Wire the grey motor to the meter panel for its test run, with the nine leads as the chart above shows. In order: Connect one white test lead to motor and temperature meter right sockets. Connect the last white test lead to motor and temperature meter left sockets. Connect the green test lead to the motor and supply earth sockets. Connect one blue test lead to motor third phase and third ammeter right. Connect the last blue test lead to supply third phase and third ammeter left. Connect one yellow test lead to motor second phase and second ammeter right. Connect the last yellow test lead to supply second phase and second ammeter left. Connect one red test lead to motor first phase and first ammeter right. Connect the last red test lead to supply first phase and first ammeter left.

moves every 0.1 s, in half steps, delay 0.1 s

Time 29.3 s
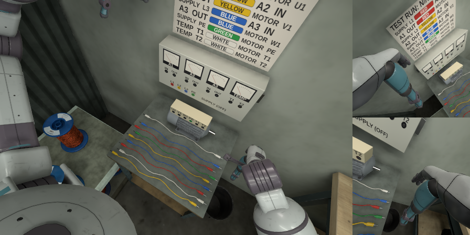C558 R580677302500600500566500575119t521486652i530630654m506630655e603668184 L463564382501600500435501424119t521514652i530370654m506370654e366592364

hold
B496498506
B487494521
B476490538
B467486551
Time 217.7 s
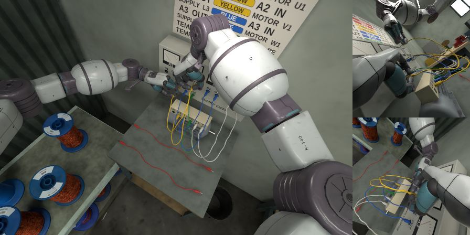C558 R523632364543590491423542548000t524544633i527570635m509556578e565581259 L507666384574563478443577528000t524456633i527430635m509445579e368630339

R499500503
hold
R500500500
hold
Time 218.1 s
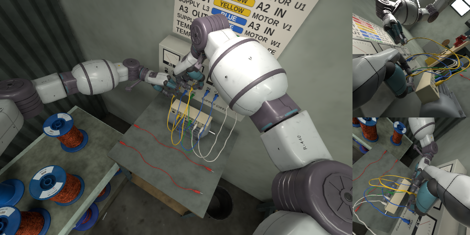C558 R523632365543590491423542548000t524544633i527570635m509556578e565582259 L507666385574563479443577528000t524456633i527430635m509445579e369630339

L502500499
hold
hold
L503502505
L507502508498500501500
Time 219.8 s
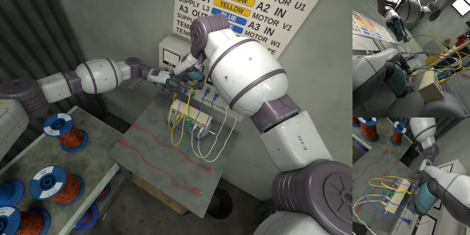C558 R523632365543590491423542548000t524544633i527570635m509556578e565582259 L510666388574563478442577527000t524456633i527430635m509445579e374630340

L495494503505492497500t503485493i503514493
L495494503504492495500m500499500
L495494503504492495500t502485493i501515492
L498494501505494497500m500500499
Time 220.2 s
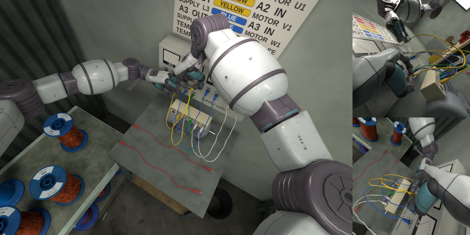C558 R523632365543590491423542548000t524544633i527570635m509556578e565582259 L509665389577562485443577526000t526455633i533432635m509444580e369631339

L499492503
L498496508502498499500
L500498512
L501498513
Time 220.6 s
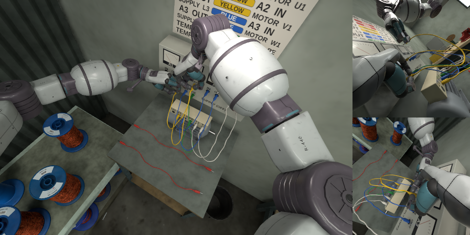C558 R524632365543590491423542548000t524544633i527570635m509556578e565581259 L509664388578562487443577527000t525455634i527430636m509444579e368631339

L501498513
L502498512
hold
hold
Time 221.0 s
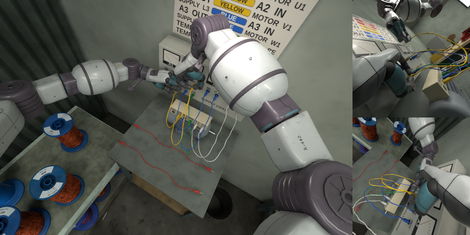C558 R523632365543590491423542548000t524544633i527570635m509556578e565582259 L510664390578562487443578527000t525455634i527430636m509444579e369631339

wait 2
Lt501492496i501508495
L499498505t500501500i500501500
L498500504i500499500
L498500501
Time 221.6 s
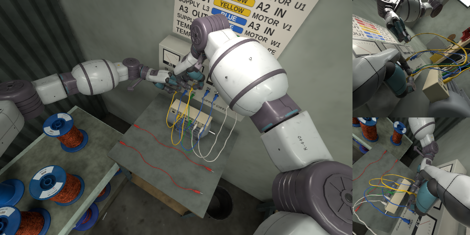C558 R523632365543590491423542548000t524544633i527570635m509556578e565582259 L510664390578562488443578527000t525456634i527430636m509444579e369631339

L498502497500502500500t500501500i500499500
L498502492502504499500i500499500
L498504488504504500500t500504500i500496500
L498504485504506500500i500495499
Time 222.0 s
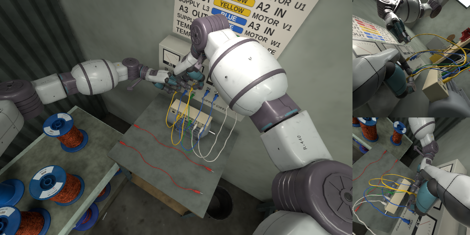C558 R523632365543590491423542548000t524544633i527570635m509556578e565582259 L509664390578561487443578528001t525457634i527428637m509444579e368631339

L498502488504506500500i500497500
L498504492503504501500t500500499i500499500m500501506
L500502496t500498500m500500507
Li499501499m500500507
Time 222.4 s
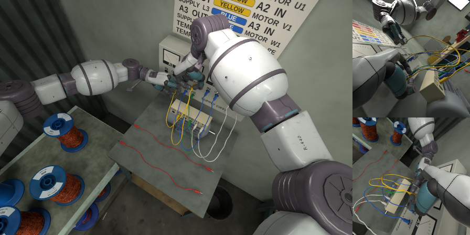C558 R523632365543590491423542548000t524544633i527570635m509556578e565582259 L509665387577562486444577532005t525460634i527424636m509445581e368631339

Lt499499500m500500507
Lm500501506
Lt499499500i500502500m500500505
L501500502t500495500i501505500
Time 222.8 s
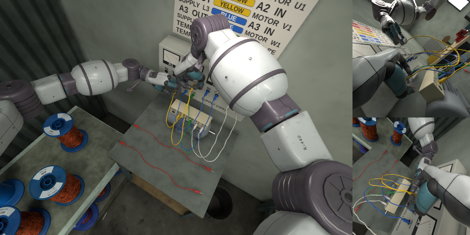C558 R523632365543590491423542548000t524544633i527570635m509556578e565582259 L509665386577562486444577532003t524459633i526425636m509446590e368631339

Li501505500m500500501
L501500502t500496500i501505500
Lt500502500i501505500
Lt500498498i500503498
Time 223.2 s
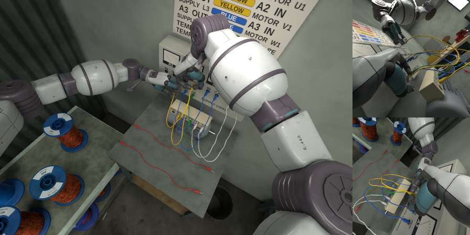C558 R523632365543590491423542548000t524544633i527570635m509556578e565582259 L509665387577562486444577532000t524455634i527430636m509446593e368631339

Lt501490495i501509495m500500497
L501500502t502484492i503513492m500501496
L502500503t502484492i503514492m500500496
L506500506m500500496
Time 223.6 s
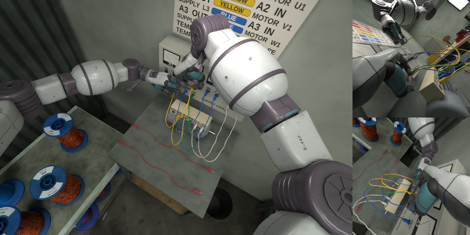C558 R523632365543590491423542548000t524544633i527570635m509556578e565582259 L509665387577562486444577532000t525454632i531433635m509446590e368631339

L510500510t501486493m500500496
L511500515m500500496
L513500518m500500496
L514502520m500500496
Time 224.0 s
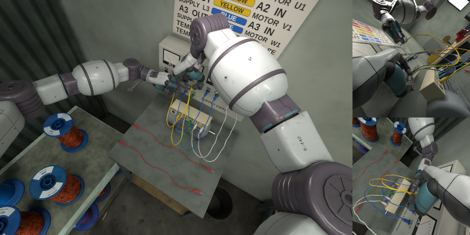C558 R523632364543590491423542548000t524544633i527570635m509556578e565582259 L510665387577562486444577532000t524453632i528434634m509446585e370632339

L513502518
L514502520m500499497
L515502522
L515504522
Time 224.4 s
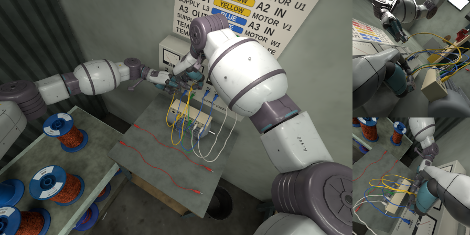C558 R523632364543590491423542548000t524544633i527570635m509556578e565582259 L510665389577562486445577533000t526453632i528433634m509445581e372632339

L514504520500500500500
hold
hold
L510502517
L507502512
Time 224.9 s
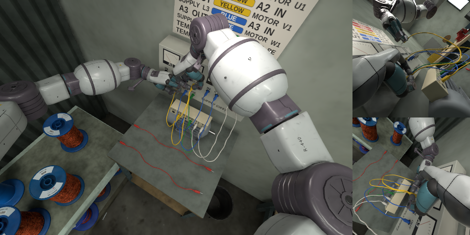C558 R523632364543590491423542548000t524544633i527570635m509556578e565582259 L510665389578562487445577533000t527453631i528433634m509445579e372632339

L504502507
L502500503
L500500500
L498500497
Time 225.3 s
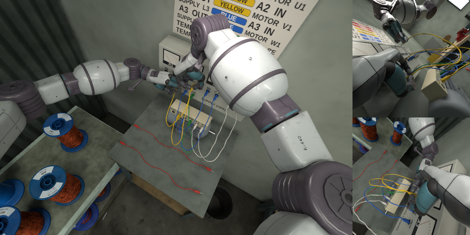C558 R523632365543590491423542548000t524544633i527570635m509556578e565582259 L510665389578562487445577533000t526453632i528433635m509445579e371632339

hold
L499498498
hold
hold
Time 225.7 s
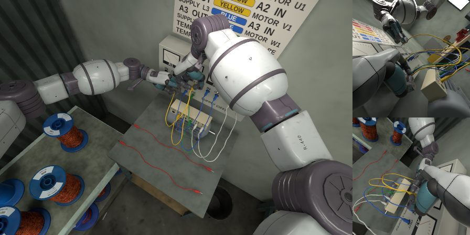C558 R523632365543590491423542548000t524544633i527570635m509556578e565582259 L510665388577562486445577532000t525453632i528433635m509445579e370632339

hold
Lt501487494i502512493
L500500500t500495497i501503496m500501505
Lt499505500i499493499m500502510
Lt499508501i499490500m500500508
L500496500t499509502i498490501m500499505
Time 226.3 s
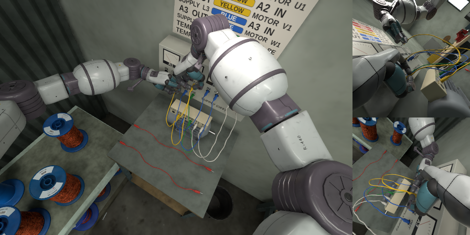C558 R523632365543590491423542548000t524544633i527570635m509556578e565582259 L510665388577562486445577533000t525455632i527429634m509447587e370632339

L496496500i499495501m500499504
L488494500t500502500i500499500m500500504
L480488502
L469476506t500499500
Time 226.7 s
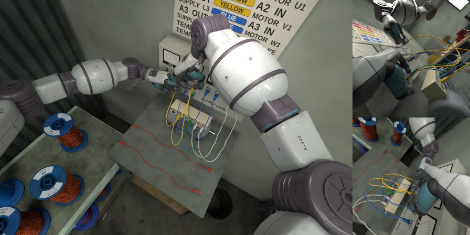C558 R523632365543590491423542548000t524544633i527570635m509556578e565582259 L508664388577562486444577533008t524462633i526422635m509446592e369631339

L457468513
L446462526
L442460535
L451466535
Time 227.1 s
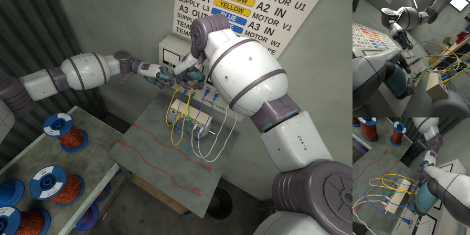C558 R523632365543590491423542548000t524544633i527570635m509556578e565582259 L498657392577562487445577533007t524461633i526422635m509446593e362628339

L465474527e490478503
L481484515
L492490507
L498500501
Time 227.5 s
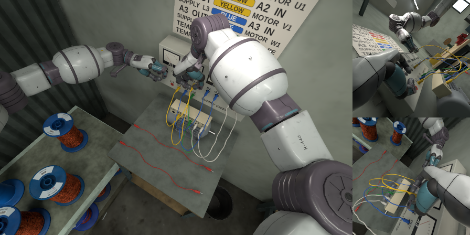C558 R523632365543590491423542548000t524544633i527570635m509556578e565581259 L491652397577562486445577533007t524461633i526422635m509446593e359623339

hold
hold
L489502497499498503500
L474506492497492506500
L457512485494484510500
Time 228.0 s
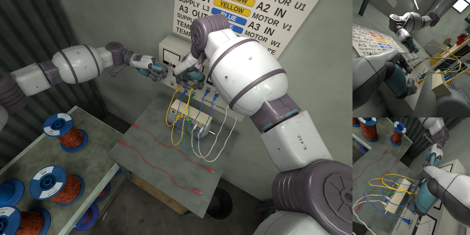C558 R523632365543590491423542548000t524544633i527570635m509556578e565581259 L490652397577562487444576532007t524461633i526422635m509446593e358623339

R497500499 L443518482493478511500
R495502503 L438522480490474515500
R490508510 L442528480488470519500
R481522520 L453532483489470520500
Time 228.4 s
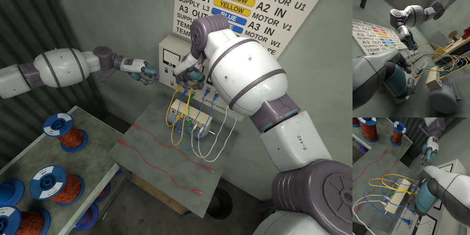C558 R523633365543590491423542548000t524544633i527569635m509556578e565582259 L479656394572569494433572518007t524461633i526422635m509446593e341620333

R474534531 L462536485489470520500
R468544541 L467536487489468520500
R466546542 L467536487489468520500
R474544535e467516530 L467536487489468520500
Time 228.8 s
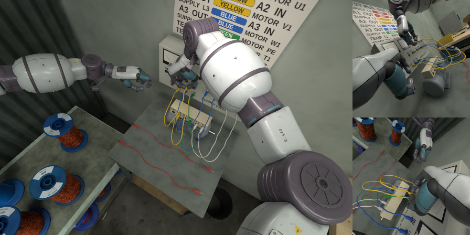C558 R518639372543590491423542548000t524544633i527569635m509556578e559585265 L470664391561579504421561494007t524461633i526422635m509446593e327613328

R486538529 L470534487490470519500
R497524518 L477526488491476517500
R503516510 L482522489495482515500
R506512506 L486520492494484513500
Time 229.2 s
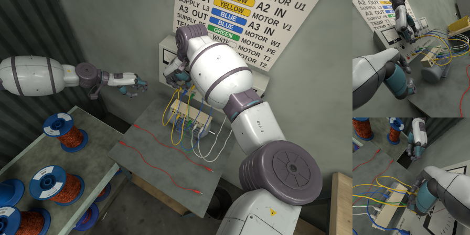C558 R514647378543590490423542548000t524544633i527569635m509556578e553589270 L463671388549587509418550472007t524461633i526422635m509446593e322601326

R505512504 L486520492494484513500
R502508503 L486522492494482513500
R502504503 L485522490494482513500
R501504502 L485522490494482513500
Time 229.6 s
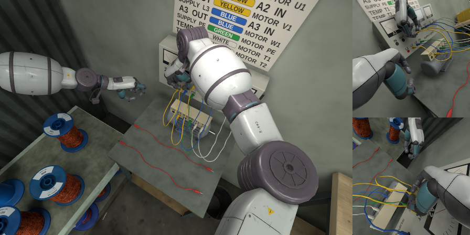C558 R515649379543590491423542548000t524544633i527569635m509556578e552590271 L460676386541591510418541459007t524461633i526422635m509446593e325587328

L489520493495484512500e539434512
L493518492497486511500e526468508
L495518491497488511500e515486505
L494520490496490509500e512490505
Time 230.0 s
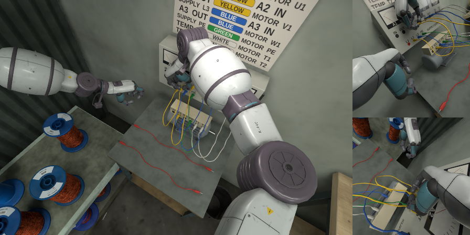C558 R515650379543590491423542548000t524544633i527569635m509556578e552591271 L457680385533594511422534448007t524461633i526422635m509446593e331575330

L496516489495490507500e512494505
R500502500 L495520487494488510500e509494504
L492532482493480516500e519496510
L490540478492472518500e531496514
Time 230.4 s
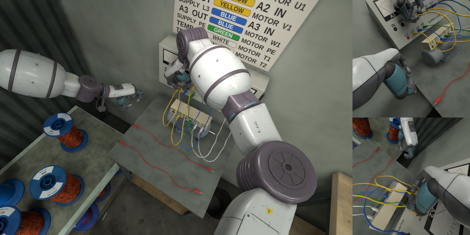C558 R515650379543590491423542548000t524544633i527569635m509556578e552591271 L456685382526596510424526440007t524461633i526422635m509446593e333574331

L486552471489470520500e532504516
L491540475490470519500e530512515
L487546473490472519500e528524516
L491546475491476517500e525532516
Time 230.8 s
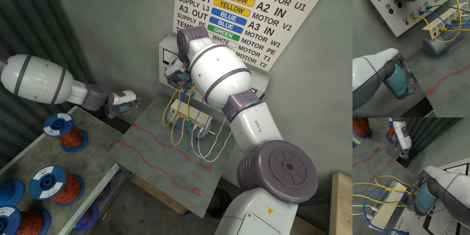C558 R515649380543590491423542549000t524544633i527569635m509556578e552590271 L453694377511599506437512423007t524461633i526422635m509446593e339575334

L497530486494482513500e518526511
L497526490496488509500e511526507
L497518495e502522503
L500508500e496516500
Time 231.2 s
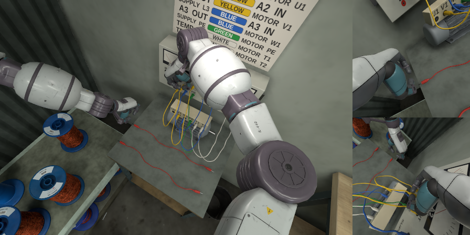C558 R515650379543590491423542548000t524544633i527569635m509556578e552590271 L451702373501600501448501415007t524461633i526422635m509446593e343581336

Le495510499
L500500500
hold
hold
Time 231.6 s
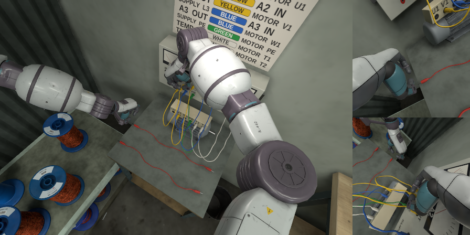C558 R515650379543590491423542548000t524544633i527569635m509556578e552590271 L451703373501600502448502415007t524461633i526422635m509446593e342584336

hold
hold
R500498500
hold
